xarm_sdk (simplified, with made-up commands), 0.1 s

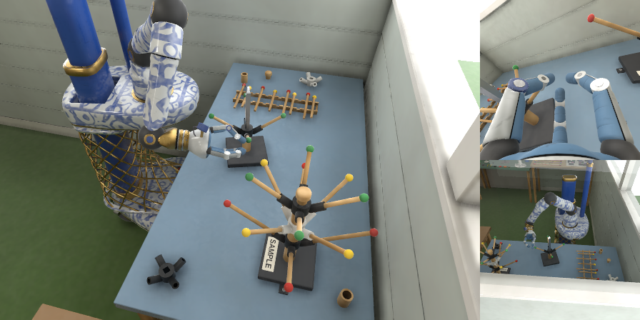R 427 -373 166, 98 8 -16, -7 -63 -77, 22, tips 0 -18 146, 17 9 147, -17 10 147. Base. Camera 468 -1070 819, -4 70 -71, 100 7 1
arm.set_servo_cartesian([427.3, -372.9, 166.1, -101.7, -37.9, -78.0])
arm.set_gripper_position(129)
arm.move_thumb(0.0, -18.2, 146.5)
arm.move_index(16.5, 9.5, 146.7)
arm.move_middle(-16.6, 9.6, 147.0)
base.move(0.0, 0.0, 0.0)

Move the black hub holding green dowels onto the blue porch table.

arm.set_servo_cartesian([415.7, -367.5, 169.9, -110.7, -48.7, -68.3])
arm.set_gripper_position(131)
arm.move_thumb(0.0, -18.7, 146.5)
arm.move_index(16.7, 9.3, 147.1)
arm.move_middle(-16.8, 9.3, 147.1)
base.move(0.1, -0.1, 0.0)
